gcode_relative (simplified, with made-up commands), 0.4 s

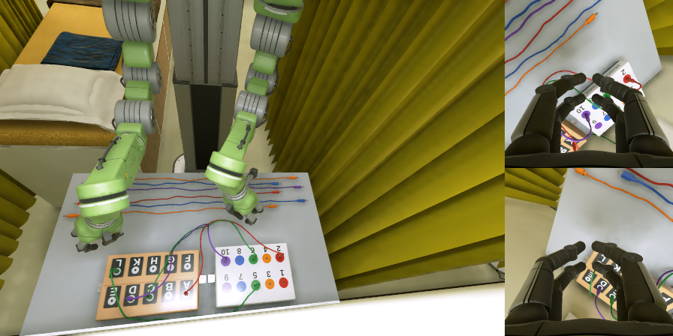R 593 -279 161, 4 -36 -93, -47 82 -34, 8, tips 18 -12 147, 18 12 146, -18 13 147, -18 -13 147. L 542 124 164, 6 31 -95, 61 74 28, 8, tips 18 12 147, 18 -12 147, -18 -13 147, -18 13 147. Base. Camera 795 4 851, -51 19 -84, 10 98 16

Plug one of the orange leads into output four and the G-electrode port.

T1 G91 G1 X-44.0 Y-41.1 Z-12.3 A-10.1 B15.8 C14.6 S8.0
T2 G91 G1 X-33.8 Y31.8 Z-17.8 A12.4 B13.9 C-12.1 S8.5
